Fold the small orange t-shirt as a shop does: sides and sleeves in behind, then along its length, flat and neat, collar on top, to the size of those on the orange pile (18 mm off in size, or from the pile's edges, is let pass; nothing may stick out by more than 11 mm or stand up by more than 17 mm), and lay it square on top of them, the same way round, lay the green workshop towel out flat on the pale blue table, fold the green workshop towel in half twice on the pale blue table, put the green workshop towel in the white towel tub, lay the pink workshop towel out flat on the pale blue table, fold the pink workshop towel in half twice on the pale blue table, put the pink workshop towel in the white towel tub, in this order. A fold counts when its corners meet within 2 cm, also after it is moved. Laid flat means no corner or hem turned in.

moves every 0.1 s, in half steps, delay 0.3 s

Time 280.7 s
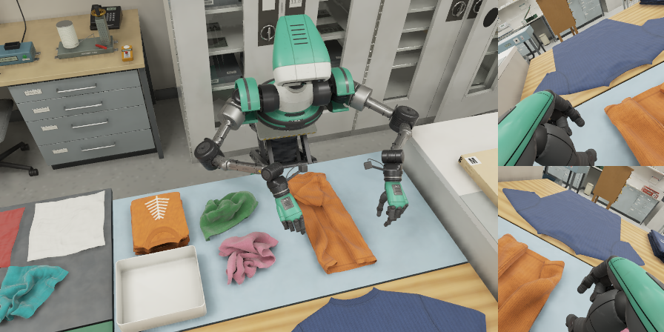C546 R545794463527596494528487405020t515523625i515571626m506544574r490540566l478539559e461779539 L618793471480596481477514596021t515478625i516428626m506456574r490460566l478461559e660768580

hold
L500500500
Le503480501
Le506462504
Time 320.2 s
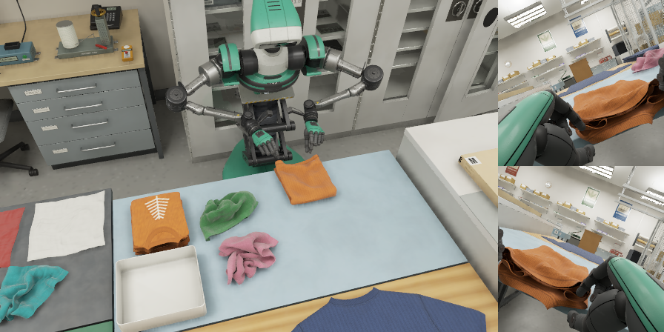C546 R530813573548573451522436426012t515528624i515566625m507543574r490540566l479539560e418775626 L565813583486573433478563574012t515472624i515434625m507456574r490459566l479461560e644772662

R504502499492500495500t500497500i499503500 L501502497491502499500t500504500i500496500
R504502499490500495500 L500502496489504500500t500502500i500497500
R504502499490500495500t501495500i500505500 L500502496489504498500t500505500i500495500
R504502500490500495500t500498500i500502500 L500502496489502498500t500502500i500498500
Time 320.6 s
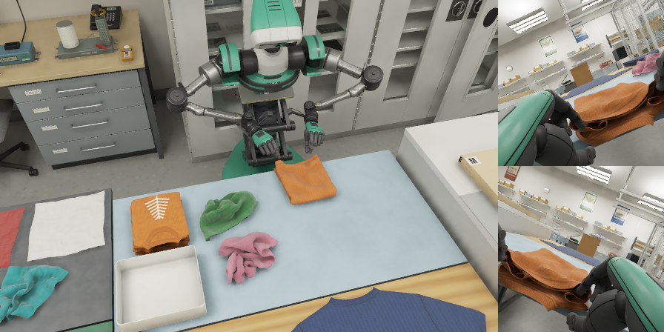C546 R530813572550570448521433429017t515524624i515569626m507543574r490540566l479539560e419777626 L565813582486570430479567571017t515476624i515431625m507456574r490459566l479461560e644773663

R504502499490500495500t500495500i500505500 L500502494489502498500t500505500i500495500
R504504499490500497500t500498500i500502500 L500502494489504500500t500502500i500498500
R505502496490500495500t500494500i500506500e508504493 L502504495489504500500t500506500i500495500
R506502498490498495500t500498500i500501500 L500504496489504500500t500502500i500498500
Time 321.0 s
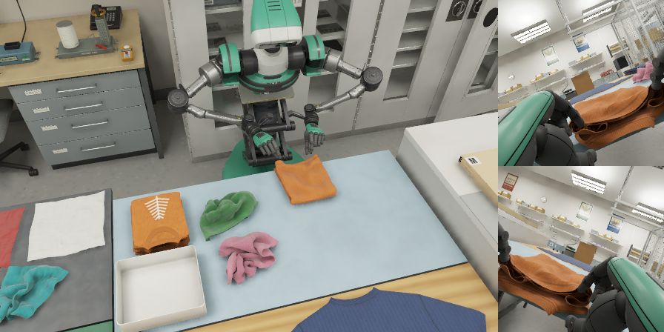C546 R531814572552564444518427434023t515520624i515573626m507543574r490540566l479539560e419780626 L565814581485565425481573566023t515480624i515426625m507456574r490459566l479461560e644775663

R505502496490498495500t500494500i500506500 L500504496489502498500t500506500i500494500
R505504496490500495500t500498500i500502500 L500502494489502498500t500502500i500498500
R506506498490500495500t500494500i500506500 L500504494489502498500t500506500i500494500
R506506498488498496500t500498500i500501500 L500506494486504497500t500502500i500498500
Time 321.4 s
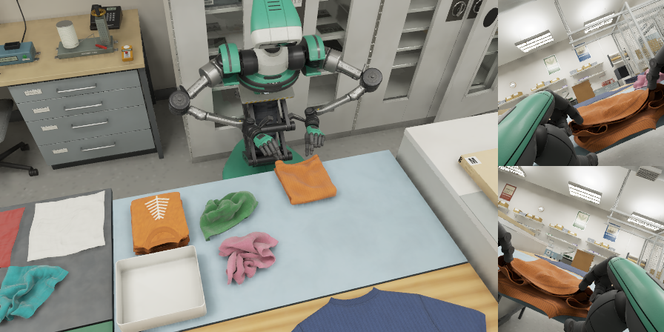C546 R532814571554559440517422439030t515516624i515578626m506543574r490540566l479539560e421781625 L565814580484559421483577561030t515484624i515422626m507456574r490459566l479461560e644777663

R504506499487498494500t500493500i500506500 L499508496484502497500t500507500i500494500
R504508499485498495500t500497500i500502500 L499508496484502497500t500502500i500498500e492508490
R506510498485498495500t500493500i500507500 L499508496487502499500t500507500i500494500
R505510496485498495500t500497500i500503500 L500508494486502497500t500503500i500498500
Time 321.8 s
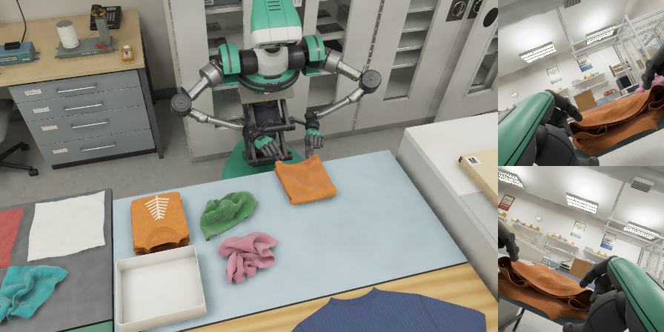C546 R533815571557552436514417446038t515511624i515583626m506543574r490540566l479539560e422784624 L565815578483551416486583554038t515489624i515417626m507456574r490459566l479461560e643779663

R504508494487498494500t500494500i500506500 L498510494486502497500t500506500i500494500
R506506493488498496500t500497500i500503500 L497508492486502497500t500503500i500497500
R505504490488498496500t500495500i500505500 L502504489489502498500t500505500i500495500
R503502484490498497500 L503502484491502499500
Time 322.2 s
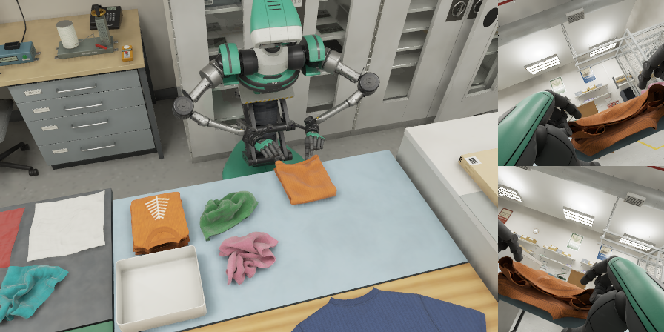C546 R535816570559543432512412455047t515505625i515589626m506543574r490540566l479539560e425787624 L565817577483543411488588545046t515495624i515411626m507456574r490459566l479461560e641781661

R505500473 L506500475
R507500466 L507500466
R507498466 L509498467
R506498475 L506498475e495494487
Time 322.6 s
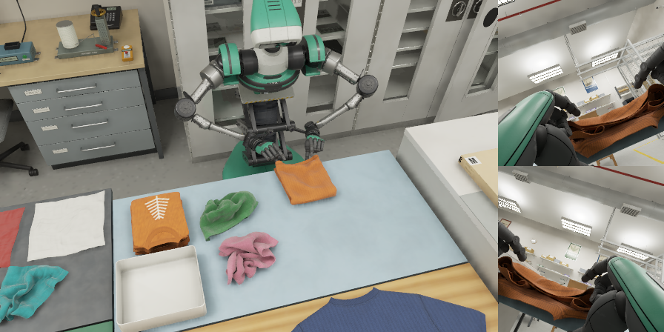C546 R536817566561538430511409460054t515500625i515594626m506543574r490540566l479539560e427788623 L565817574482538409490591540053t515500624i515407626m507456574r490459566l479461560e639782659

R503498486 L501498487
hold
hold
hold
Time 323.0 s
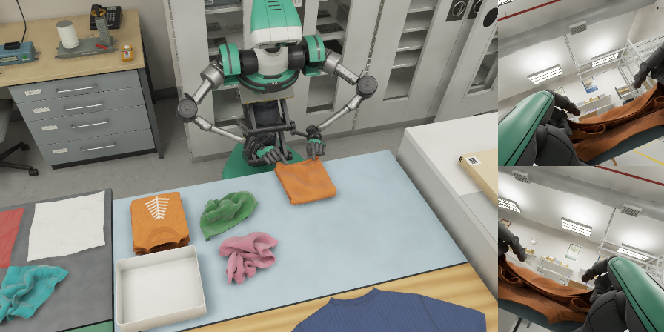C546 R537817561561538430511409460054t515500625i515594626m506543574r490540566l479539560e429789621 L566817568482538409489591540053t515500624i515406626m507456574r490459566l479461560e638782657

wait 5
L500496500
R500496500 L500494500
R500492500 L500490500
R500488500 L500488500498500501500
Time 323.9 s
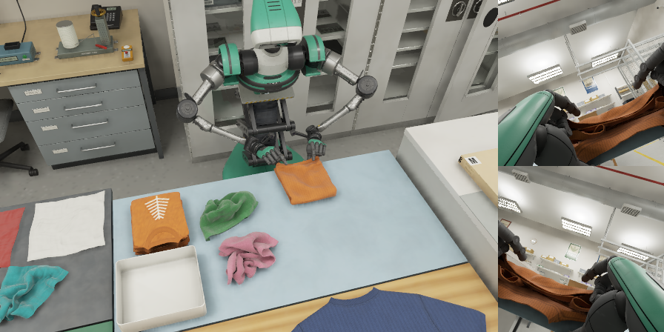C546 R537817561561538430511409460054t515500625i515594626m506543574r490540566l479539560e429789621 L566817568482538409489591540053t515500624i515406626m507456574r490459566l479461560e639782657

R498486501 L500486500
R498486501e499490496 L500486500
R500486500 L500486500
R501488502 L500488500
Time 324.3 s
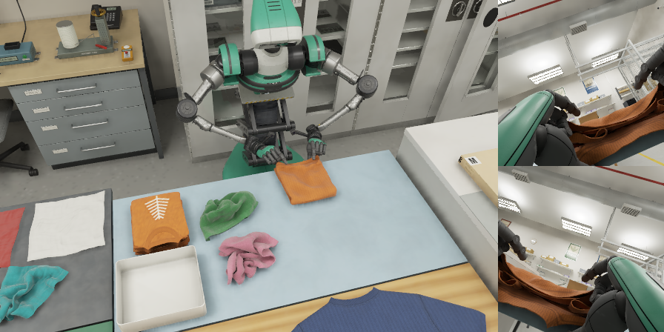C546 R537815561561538430511409460054t515500625i515594626m506543574r490540566l479539560e428788621 L566815568482537409489591539053t515500624i515406626m507456574r490459566l479461560e639781657

R500488500 L500488500
R500486500 L500488500
R500486500 L500486500
R500486500 L500486500
